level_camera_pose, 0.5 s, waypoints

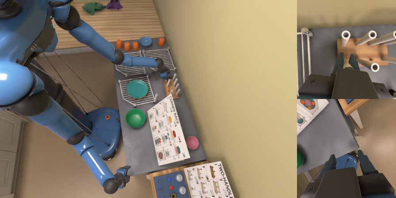R -56 1097 12, 29 92 25, -10 29 -95, 64. L 254 1126 755, 50 87 -3, -6 0 -100, 18. Base. Camera 1997, 6 90 44, 100 -7 0
R486774253529592525490529405064 L564782439550587497494500400018 B500500500

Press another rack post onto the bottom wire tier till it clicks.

L554769441550587497495500400000 B500501500
